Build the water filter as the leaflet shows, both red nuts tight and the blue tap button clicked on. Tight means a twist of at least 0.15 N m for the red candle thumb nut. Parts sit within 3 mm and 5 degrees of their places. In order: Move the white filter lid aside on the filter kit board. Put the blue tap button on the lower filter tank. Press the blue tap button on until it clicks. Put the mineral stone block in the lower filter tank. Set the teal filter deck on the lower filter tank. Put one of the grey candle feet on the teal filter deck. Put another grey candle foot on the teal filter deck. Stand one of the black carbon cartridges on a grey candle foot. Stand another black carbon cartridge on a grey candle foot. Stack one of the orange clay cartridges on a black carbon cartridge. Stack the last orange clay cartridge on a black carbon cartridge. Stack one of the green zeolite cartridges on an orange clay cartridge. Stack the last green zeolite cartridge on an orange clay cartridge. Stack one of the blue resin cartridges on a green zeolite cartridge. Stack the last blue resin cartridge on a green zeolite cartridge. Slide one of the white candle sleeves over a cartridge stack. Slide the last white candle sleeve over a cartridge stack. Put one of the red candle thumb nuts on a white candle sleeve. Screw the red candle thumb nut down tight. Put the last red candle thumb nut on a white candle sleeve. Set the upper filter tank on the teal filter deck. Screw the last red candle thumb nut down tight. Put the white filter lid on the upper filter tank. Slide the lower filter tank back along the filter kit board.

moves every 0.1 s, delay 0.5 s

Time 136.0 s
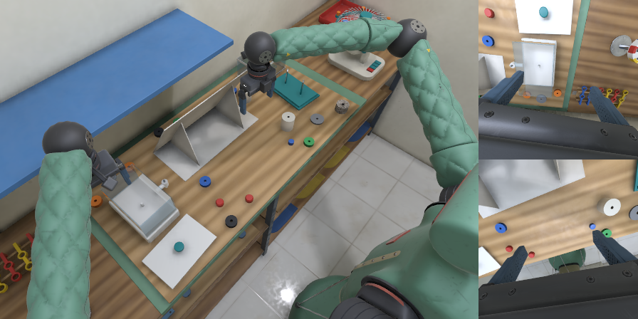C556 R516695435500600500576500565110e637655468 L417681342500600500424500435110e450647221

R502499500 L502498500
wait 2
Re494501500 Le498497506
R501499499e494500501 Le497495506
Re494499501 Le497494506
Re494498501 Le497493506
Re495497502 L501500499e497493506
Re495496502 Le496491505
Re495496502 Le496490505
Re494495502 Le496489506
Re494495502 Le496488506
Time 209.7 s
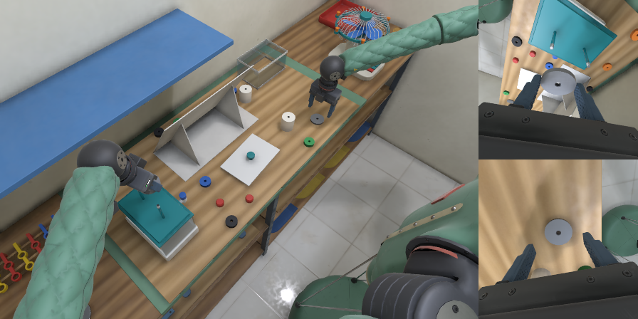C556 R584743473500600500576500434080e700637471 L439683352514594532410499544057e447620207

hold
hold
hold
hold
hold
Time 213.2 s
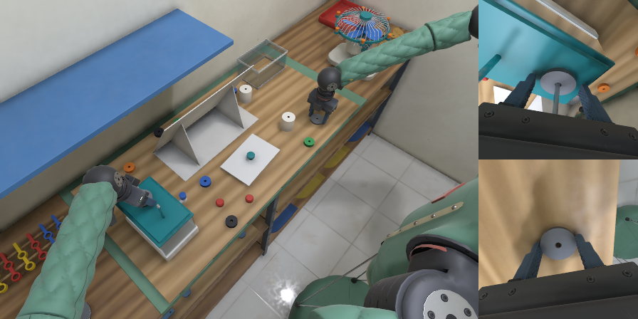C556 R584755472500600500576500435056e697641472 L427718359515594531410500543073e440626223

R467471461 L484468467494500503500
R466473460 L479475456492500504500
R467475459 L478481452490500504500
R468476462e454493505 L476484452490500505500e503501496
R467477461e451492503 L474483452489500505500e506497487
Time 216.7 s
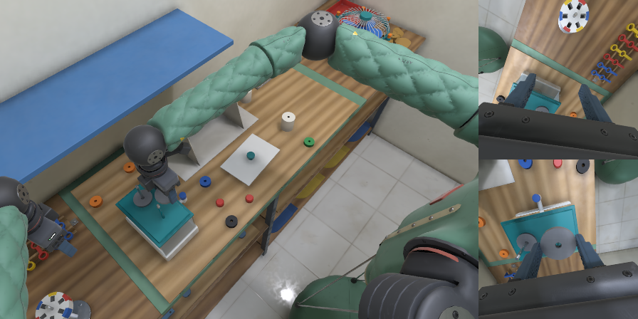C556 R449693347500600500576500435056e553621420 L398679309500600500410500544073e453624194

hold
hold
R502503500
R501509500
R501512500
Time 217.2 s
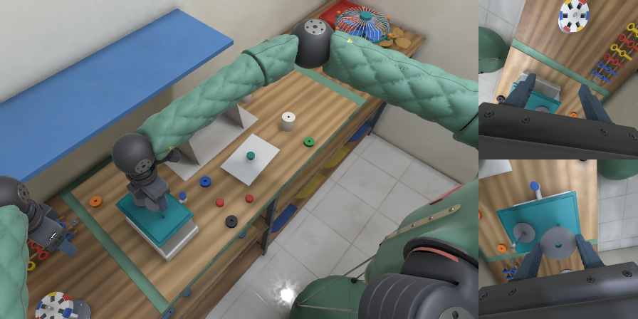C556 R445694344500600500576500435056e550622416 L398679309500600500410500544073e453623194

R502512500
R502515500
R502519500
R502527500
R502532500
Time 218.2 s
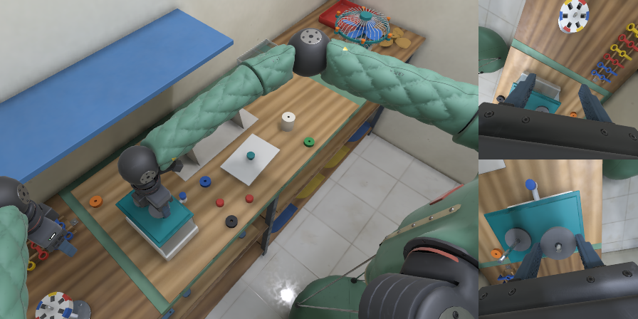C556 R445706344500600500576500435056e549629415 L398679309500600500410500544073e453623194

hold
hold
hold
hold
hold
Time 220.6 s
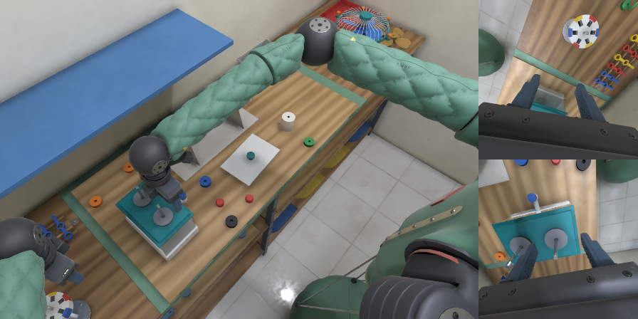C556 R453700348500600500576500435073e554625422 L403688296495600505410493543060e463633179

R539539497 L481528542510498501500e477491542
R535542498 L484528545510498501500e477495545
R531543499 L487525549511499501500e478497547
R527541501 L491523553511499501500
R518531501 L495520555511498500500
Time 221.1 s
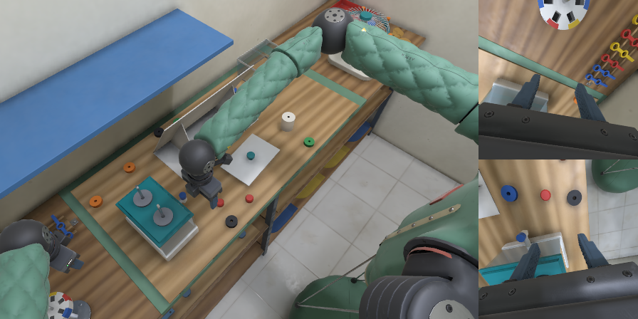C556 R477715356499600500575501434064e567628438 L389709311491598516410485541060e455630191

R510519500 L498517556512498500500
R504508499 L502513556512499500500e485507547
L505511557512499500500
L509508558511499500500
L511506557510499500500
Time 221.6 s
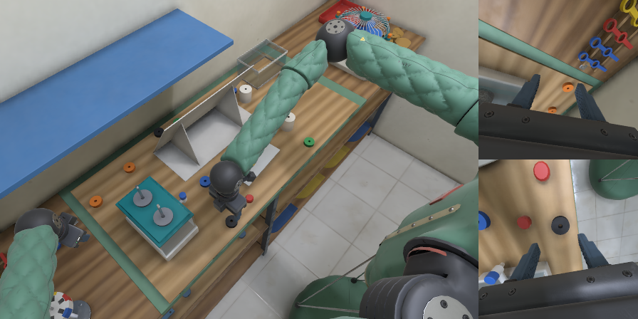C556 R493737356500600500575500434064e574639443 L381724336489594533409477535060e445627210

L515504557510499500500e491511546
L516503556510499500500e493511546
L518501556509500499500e494513547
L519501555508500499500
L519501552507499500500
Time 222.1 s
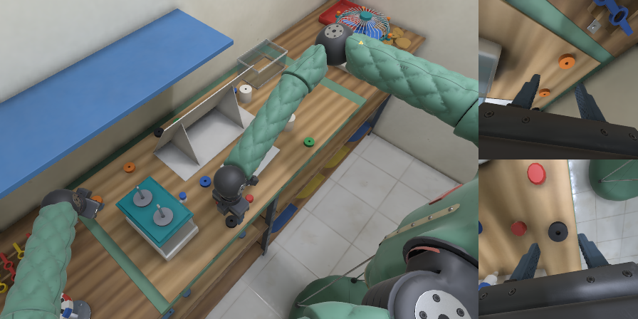C556 R494741355500600500575500434064e574643444 L383732365489586550408472528060e438630230

L519500548505499500500
L518499545504500499500e500511544
L519499543
L518499540
L518499537500500500500
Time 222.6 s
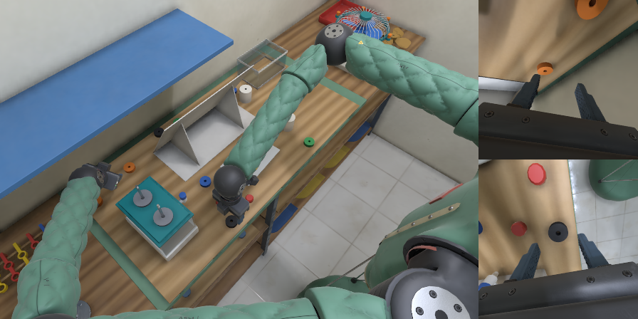C556 R494741355500600500575500434064e574642443 L390734395490577563408469523060e435634250

L517500534499500499500
L517501533e505512542
L517501531499499499500e506511541
L516500529498499499500e507512537
L515499527498500498500e508513533
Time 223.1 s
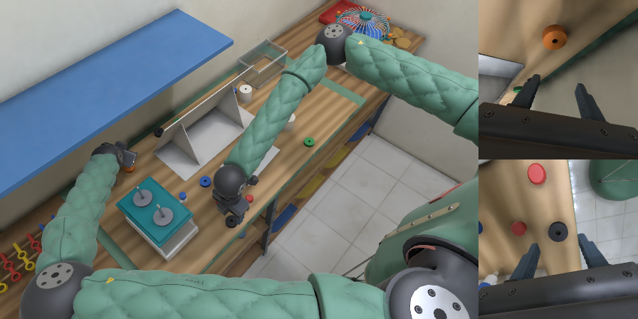C556 R494741355500600500575500434064e574642443 L399736418491574566407470522060e435635270

L516502526497500497500
L515502526497500497500
L515503525496500496500
L515505525496500495500
L516506524495500495500e514521537
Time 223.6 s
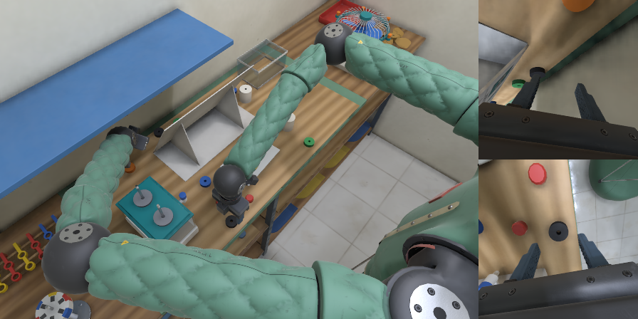C556 R494741356500600500575500434064e574642443 L406737434493576565406473522060e437635287

L516510521492500493500
L514510518491500491500
L511512511491500490500
L507509504493500492500
L504504500496500496500
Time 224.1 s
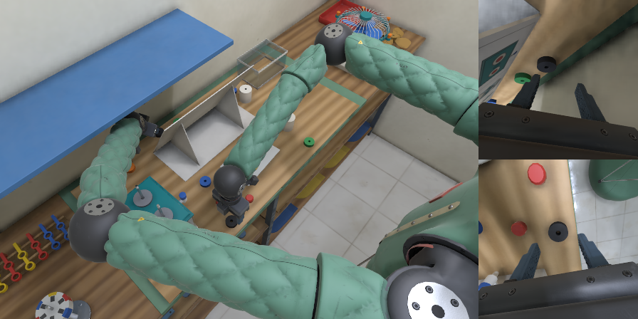C556 R494741355500600500575500434064e574642443 L413740448499580559405482524060e441640301

hold
hold
hold
R502505501499499500496 L502502500
R502514501 L502506500
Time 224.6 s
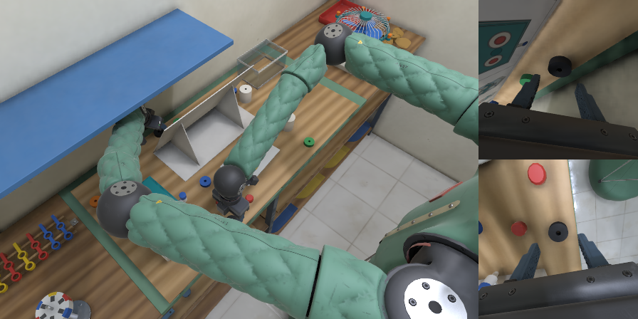C556 R494741355500600500575500434064e573642443 L418747455512587547403500525060e447648315

R501524500500500500500 L503512500
R501529499 L502514500
R501525500 L502513499e510517515
R502517500 L501507499500499501500e508514516
R501506500
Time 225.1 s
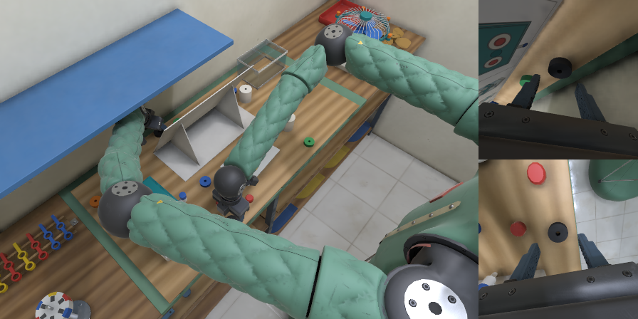C556 R495743356500600500576500435062e574643443 L418747454512587547403500525060e447649316

L502498499
L501497499500500500500
R501499500500500500471 L501498500500500500471
L501498500
hold
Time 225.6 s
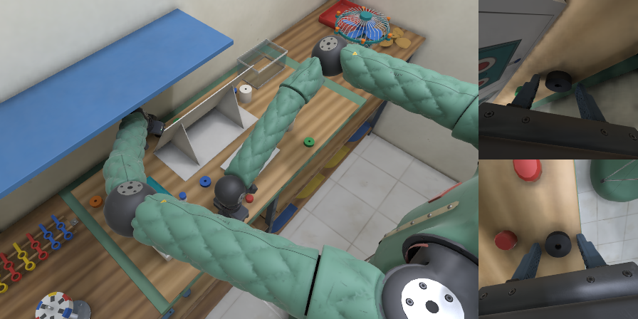C556 R494755355500600500576500435060e573651441 L418754455512588547403500524060e448652317

hold
hold
hold
hold
hold
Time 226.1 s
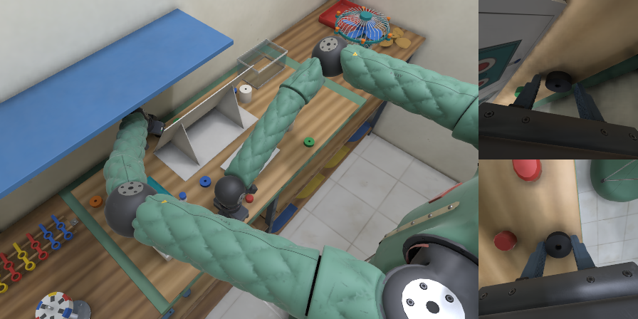C556 R494755356500600500576500435041e573652441 L418754455512587547403500524045e448653318

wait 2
L501491499
L500484497
L496480489
R502499499 L492482481
L488486474e495499487
L487489472
L486492471
L487495470
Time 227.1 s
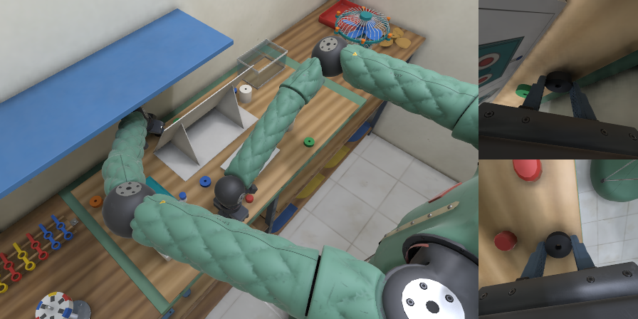C556 R494755356500600500576500434041e573651441 L418752454512587547403500524041e448651316

L486496469
L485496466e495506482
L484497463e495505480
L484496462e495507479
L483497459e496508475
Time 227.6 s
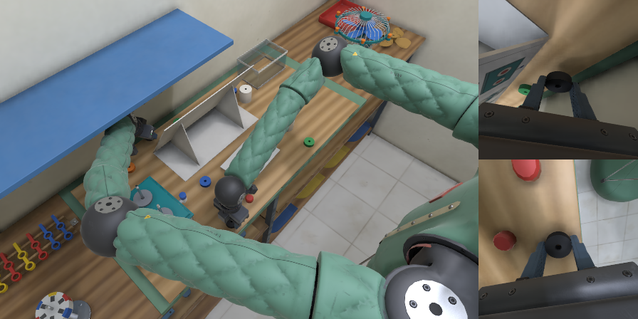C556 R494755355500600500576500434041e573651441 L411746441512587547403500524041e442646304

L482497456e496507474
L482497451e496507470
L483497449e497507468
L483495447e498505466
L484494445e499503465
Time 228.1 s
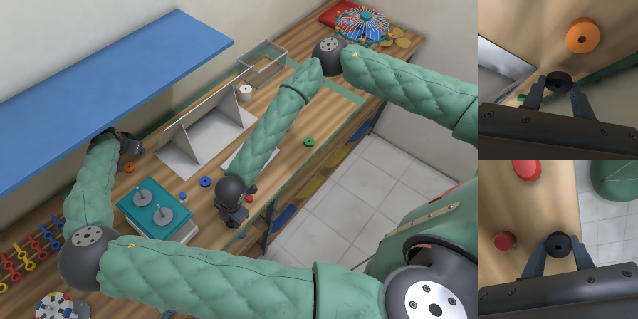C556 R494755355500600500576500434041e573651441 L403745423512587547403500524041e438644288

L487492445e500503464
L491489445e502500461
L495485446e503499461
L499481446e505494459
L506477447
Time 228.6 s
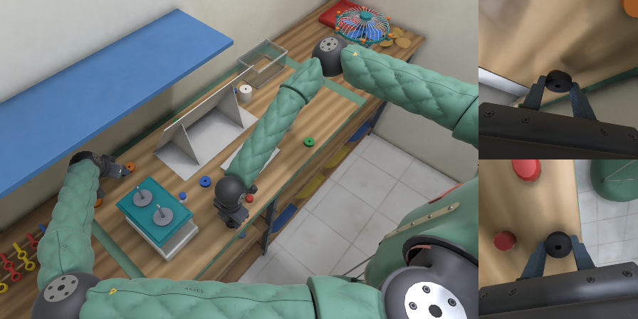C556 R494755355500600500576500434041e573651442 L393745398511587547403500524041e435643266

L512472451
L518468455
L523465460
L528460466
Re497503497 L532458473e513491467
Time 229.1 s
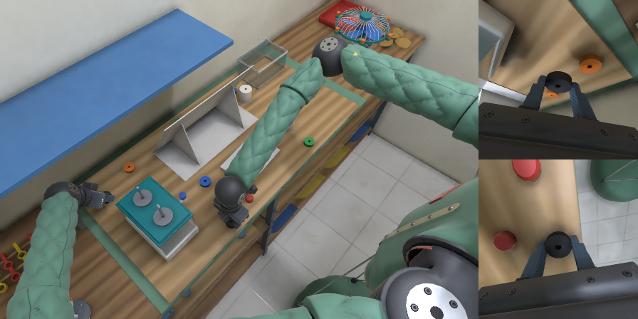C556 R494755355500600500576500434041e573651442 L388739369511587547403499524041e437639239

L535456481e512492473
L538455489e510494479
L538456500e505495491
L537457511e500493501
L535461523
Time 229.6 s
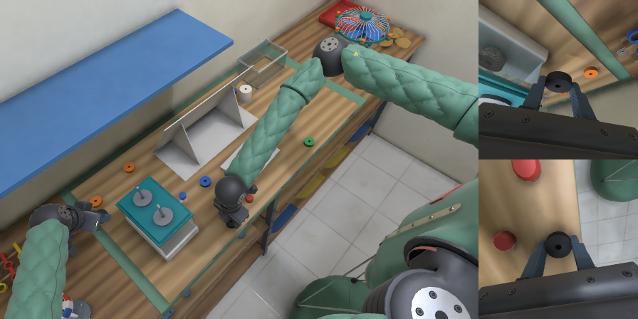C556 R495755355500600500576500434041e573651442 L397723346511587547403499524041e444634211

L532466531
L526476535
L520485535
L512497526
L506503515
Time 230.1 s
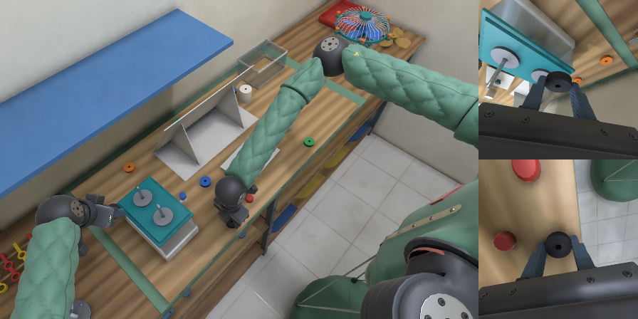C556 R495755355500600500576500434041e573651442 L415701342511587547403499524041e450630198

L503503505
hold
hold
L502498500
hold
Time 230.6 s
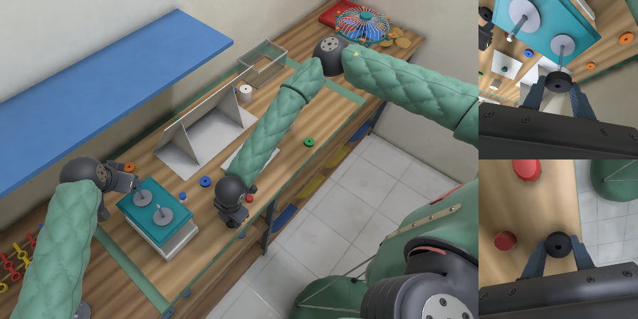C556 R494755356500600500576500435041e573651442 L427691359512588547403500524041e445627209

hold
hold
L502498500
hold
hold
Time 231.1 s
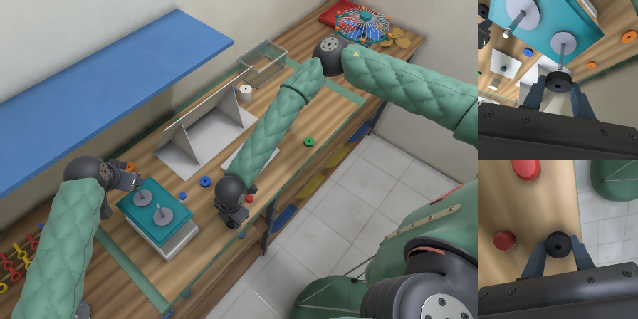C556 R494755355500600500576500434041e573651442 L427692360512587547403500524041e445627211

L503503500
L503509499
L502512499e497500508
L501512499
L502513500
L502517499
L502523499
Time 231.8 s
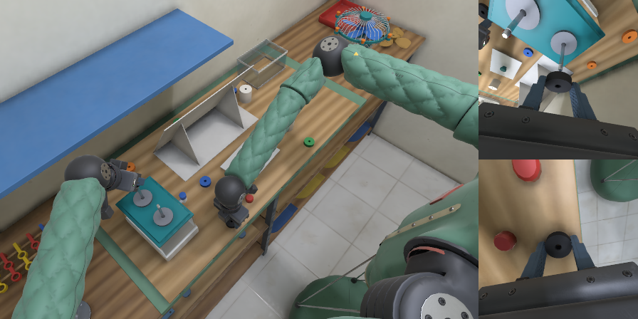C556 R495755355500600500576500434041e573651442 L427694360512587547403500524041e445627211

L502528500
L502529500
L502524500
L502516499
L501509500500500500516
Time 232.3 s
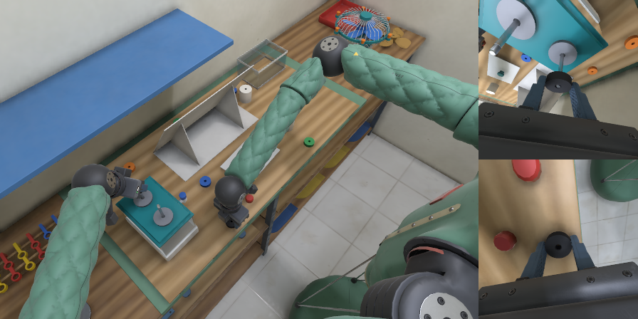C556 R495755355500600500576500434041e573651442 L427702360512587547403500524041e444628212

hold
L502499500
hold
hold
hold
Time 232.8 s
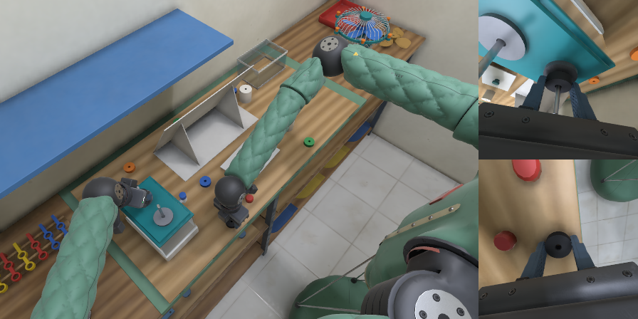C556 R494755355500600500576500435041e573651442 L427715360512587547403500524041e444631214

R501493500 L501492500e498497507
R501486500 L501483500e498495506
R499473499 L502468500e500492501
R496464498 L502459498500500500507
R489455497 L498453496
R483452496 L493458492
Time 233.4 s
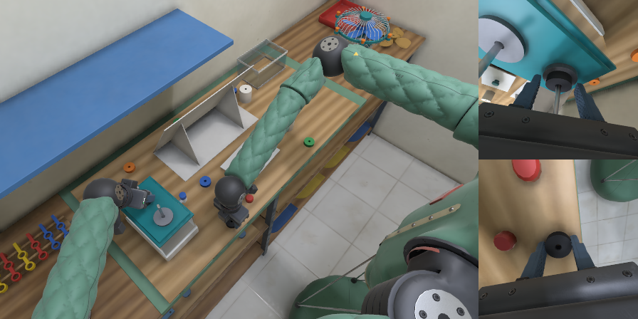C556 R495755355500600500576500434041e573651442 L428716360512587547403500524057e443632214

R476451494 L482473483500500501500
R473453493 L472492475500499502500
R474452493e484478485 L465512472499497503500e504503491
R477452494 L464526475499496505500e501504498
R479450496 L466537481498495506500e498505504
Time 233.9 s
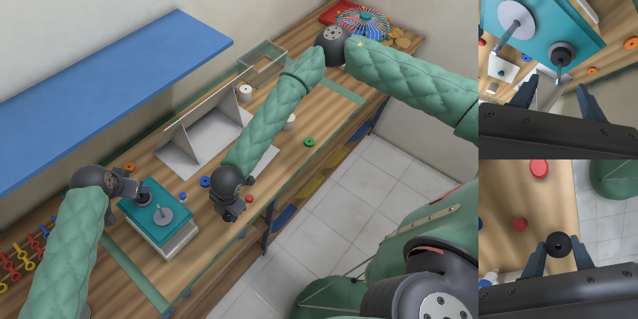C556 R491739355500600500576500434041e573643442 L426698359512587547403500524064e445628211

R480452495 L469542488497494506500e494506513
R475452495 L469544498497493506500
R470458493 L469543506497493506500
R463467491 L469540516497493506500
R456475489 L468536524497492505500
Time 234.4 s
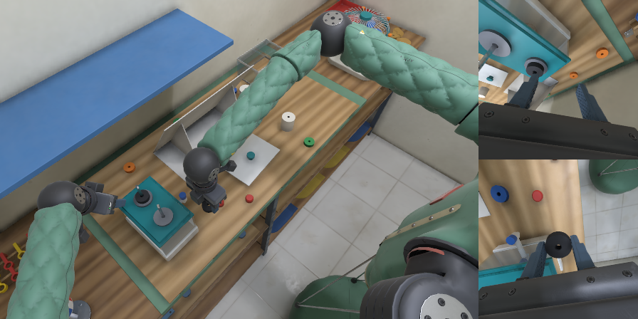C556 R477714352500600500575500434041e567630437 L410702347505588547402495521064e448629203

R456486488 L469531531497492504500e481505558
R460494490 L470527537496493503500
R474502494 L473522541494494501500
R488506497 L476521541493494498500
R497505498 L480519538491495495500e491515577
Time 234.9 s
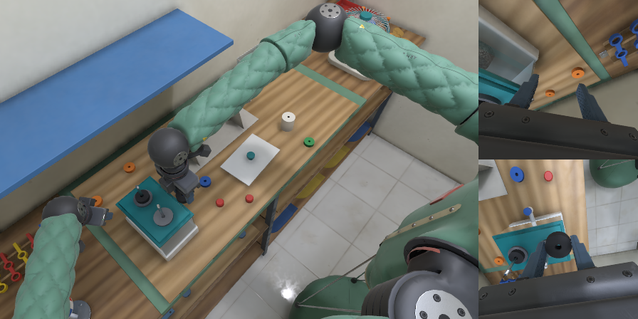C556 R461693348501600500576499435041e560620429 L393724349492591541401487509064e444632213

L486517529489497492500e495516575
L494512519489499491500
R502499500 L500507507492500492500
L502501501496500495500
hold
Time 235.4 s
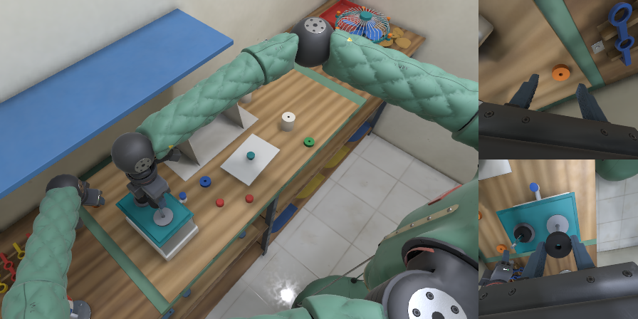C556 R445693344500600500576500435041e550621416 L377739368488594531401487499064e436635243

hold
hold
hold
hold
hold
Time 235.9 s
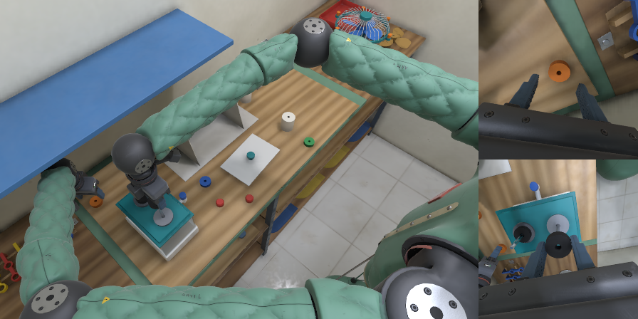C556 R445694344500600500576500435041e549621415 L374745374500598518400500498064e435639264

R501499500
hold
hold
hold
hold
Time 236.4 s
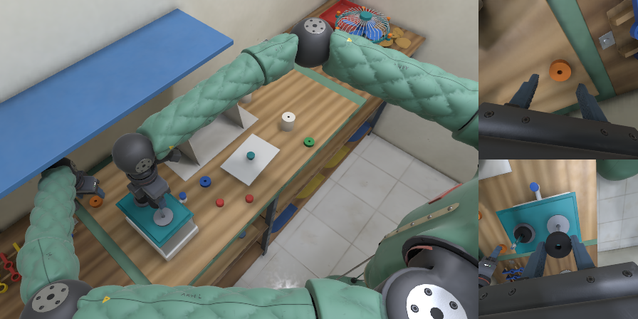C556 R445694344500600500576500434041e550621416 L374745375500598518400500499064e435639264

R502503500 L502503500
R502508500 L501509499499500500500
R501511500 L501516499
R501511500 L500519500
R501514499 L501518500e503516519
R502516499 L502510500500500500467
R502523499 L502503500
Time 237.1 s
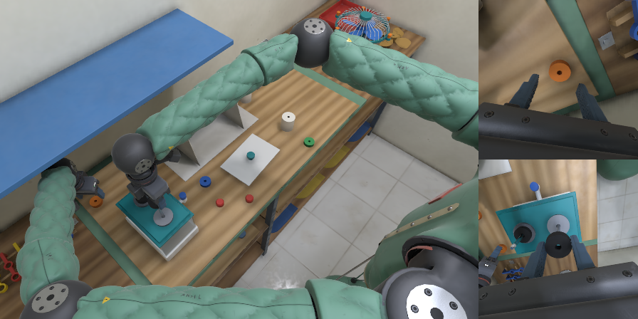C556 R445694344500600500576500434041e549622416 L374745375500598518400500499064e435639264

R502529500
R502529500
R502523499
R502515499
R502510500500500500516
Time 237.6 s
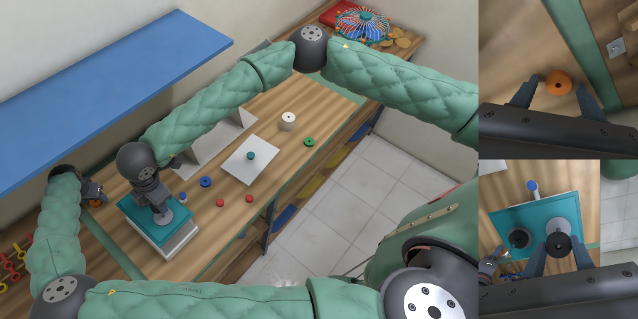C556 R445702344500600500576500434041e549626415 L374755375500599517400500499064e435643268

hold
hold
hold
R501498499
hold
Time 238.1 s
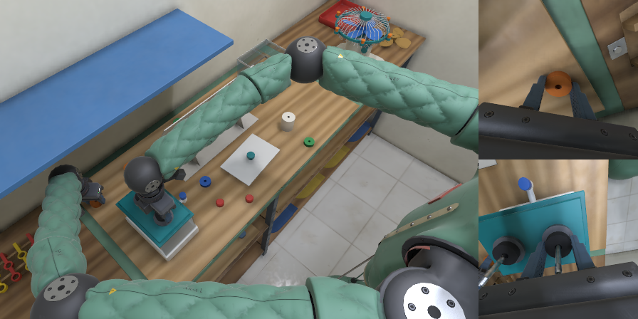C556 R445716344500600500576500434041e548634414 L374755375500599517400500499040e435643268

hold
hold
hold
hold
L502497499
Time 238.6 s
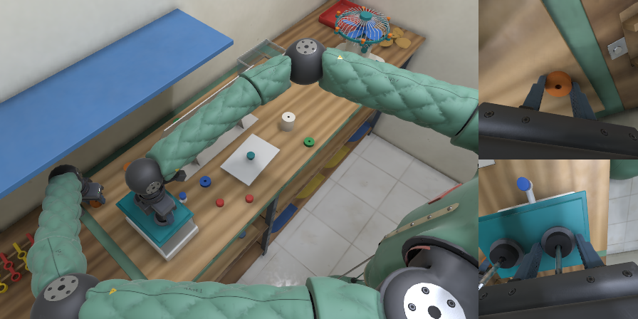C556 R445717344500600500576499434057e548634414 L374755375500599517400500499040e435643268

R502498499
L501497499
L501497499
hold
R502497500 L502496500501500501500
R502491500 L502491500502500502500
R501484500 L502484498503500503500
R501471500 L505472493506500507500
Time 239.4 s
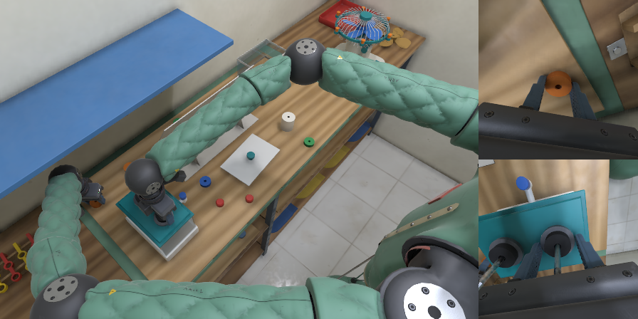C556 R445717344500600500576499434057e548634414 L374755374500599517400500499040e435643268

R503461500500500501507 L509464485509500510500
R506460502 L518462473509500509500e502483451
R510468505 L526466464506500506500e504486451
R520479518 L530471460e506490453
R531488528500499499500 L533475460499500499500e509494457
